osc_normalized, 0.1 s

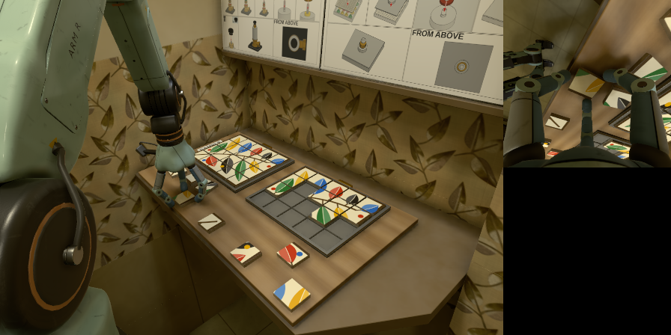R 387 252 829, 1 0 -100, 96 -29 0, 57, tips 0 -36 147, 32 18 147, -32 18 146. Base. Camera -68 -288 1294, 70 50 -51, 54 -84 -9

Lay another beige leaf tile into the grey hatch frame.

[-0.002, -0.001, 0.000, 0.000, 0.000, 0.000, 0.39, 0.000, 0.034, 0.000, -0.032, -0.019, 0.000, 0.031, -0.017, 0.000, 0.000, 0.000, 0.000]
